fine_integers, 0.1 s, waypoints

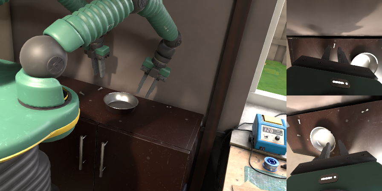R 569 -264 94, -9 31 -95, 23 -92 -32, 32. L 635 -9 88, 22 -3 -97, -14 -99 0, 26. Base. Camera -467 -678 651, 83 33 -45, 42 -90 11
56911,-26365,9400,-27957,-3437,685,3194,63497,-870,8831,30956,-2118,3494,2594,0,0,0

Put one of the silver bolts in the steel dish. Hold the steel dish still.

56989,-25875,8328,-27845,-3550,551,3194,63761,-1006,7825,30908,-2164,3662,2594,-2,59,0
